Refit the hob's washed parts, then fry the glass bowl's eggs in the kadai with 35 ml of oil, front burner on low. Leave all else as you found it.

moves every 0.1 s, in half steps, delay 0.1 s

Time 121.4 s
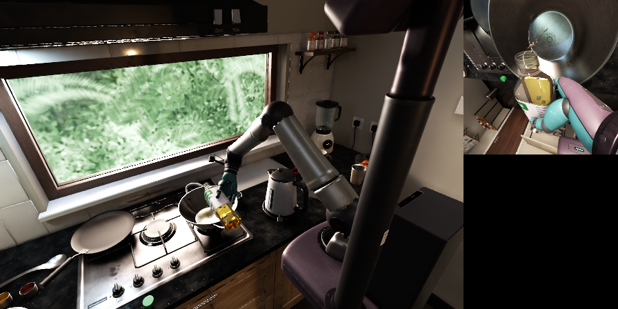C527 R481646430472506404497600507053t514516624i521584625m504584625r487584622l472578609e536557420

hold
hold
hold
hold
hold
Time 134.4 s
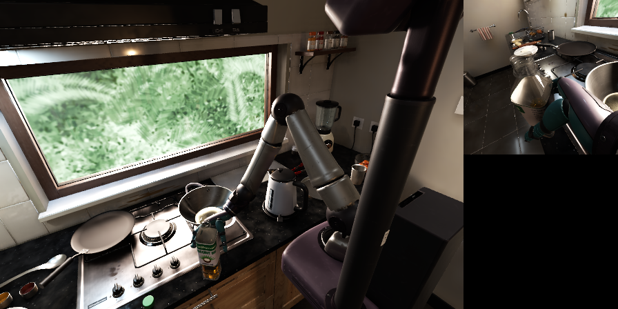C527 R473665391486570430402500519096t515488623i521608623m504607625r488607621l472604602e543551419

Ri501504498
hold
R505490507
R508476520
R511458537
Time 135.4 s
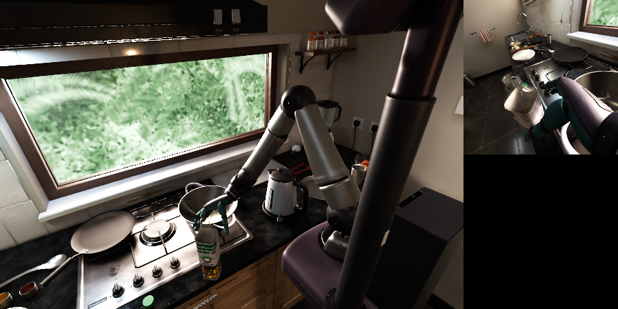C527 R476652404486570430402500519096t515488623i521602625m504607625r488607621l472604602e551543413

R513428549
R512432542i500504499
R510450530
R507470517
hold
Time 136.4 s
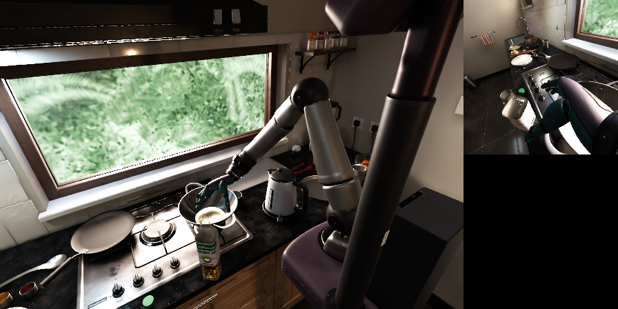C527 R478639412486570430402500519096t515488623i521606624m504607625r488607621l472604602e555538407

hold
hold
hold
hold
hold
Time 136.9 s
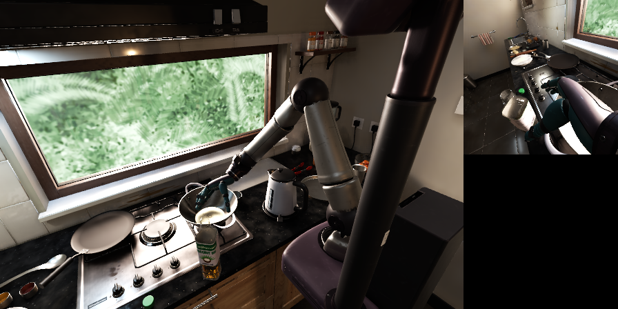C527 R478639412486570430402500519096t515488623i521606624m504607625r488607621l472604602e555539407

hold
hold
hold
hold
hold
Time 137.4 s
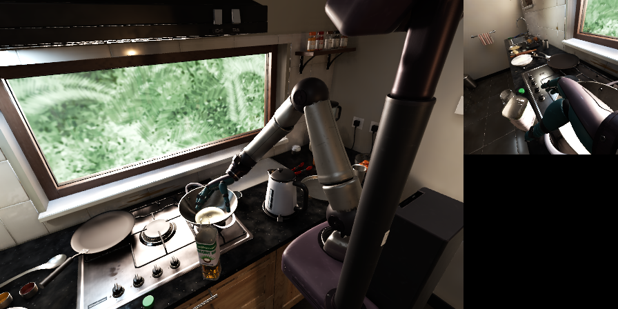C527 R478639412486570430402500519096t515488623i521606624m504607625r488607621l472604602e555539407

hold
hold
hold
hold
hold
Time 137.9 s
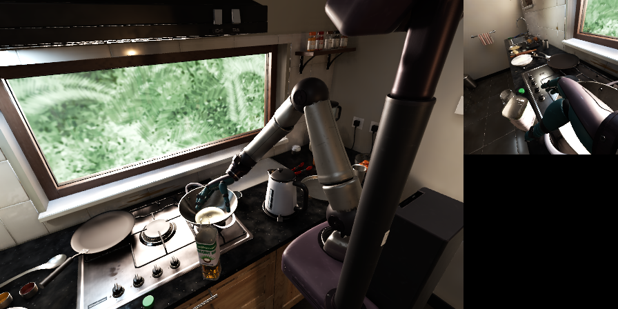C527 R478639412486570430402500519096t515488623i521606624m504607625r488607621l472604602e555539407

hold
hold
hold
hold
hold
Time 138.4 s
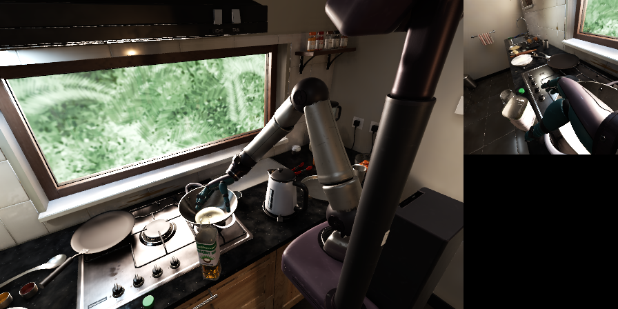C527 R478639412486570430402500519096t515488623i521606624m504607625r488607621l472604602e555539407

hold
B500492500
B500478500
B500461501
B500449501
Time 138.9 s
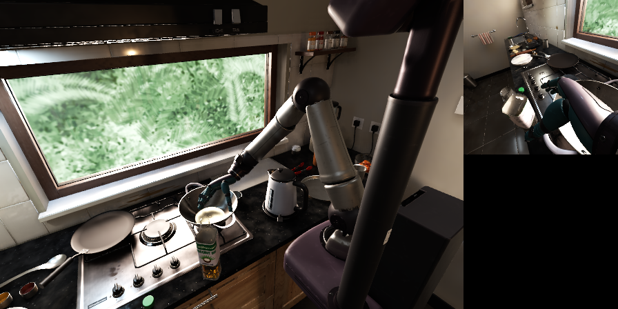C527 R484639416486570430402500519096t515488623i521606624m504607625r488607621l472604602e562538411

B499445501
B499449501
B500461501
B500477501
hold
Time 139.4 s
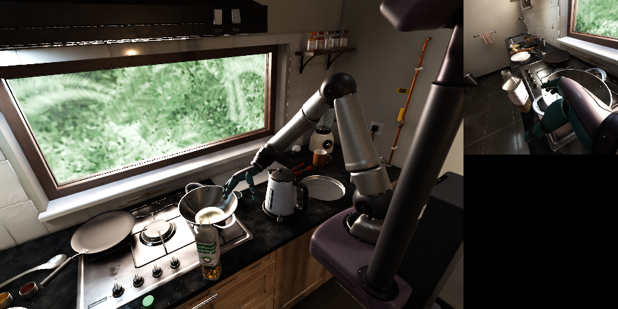C527 R505639427486569429402500519096t515488623i521606624m504607625r488607621l472604602e581539422

hold
hold
hold
hold
hold
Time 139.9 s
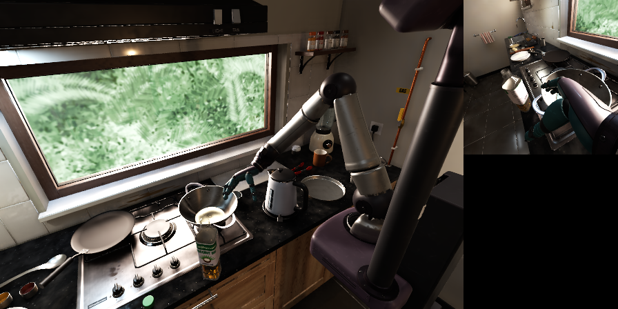C527 R503639427486570430402500519096t515488623i521606624m504607625r488607621l472604602e581539422

hold
hold
hold
hold
hold
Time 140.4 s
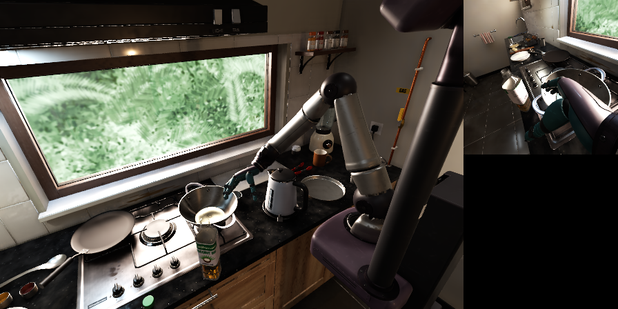C527 R504639427486570430402500519096t515488623i521606624m504607625r488607621l472604602e581539422

hold
hold
hold
hold
hold
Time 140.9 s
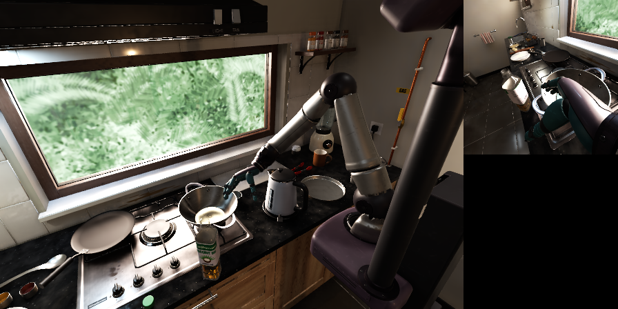C527 R504639427486570430402500519096t515488623i521606624m504607625r488607621l472604602e581539422

hold
hold
hold
hold
hold
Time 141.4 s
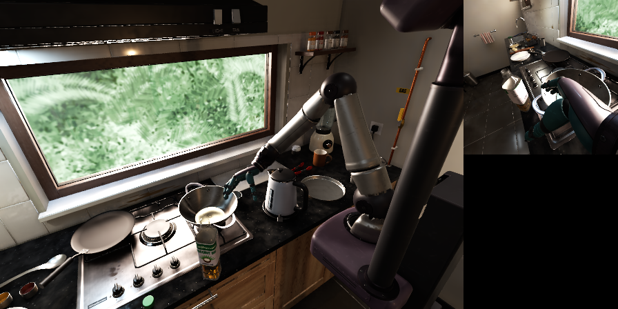C527 R504639427486570430402500519096t515488623i521606624m504607625r488607621l472604602e581539422

hold
hold
hold
hold
hold
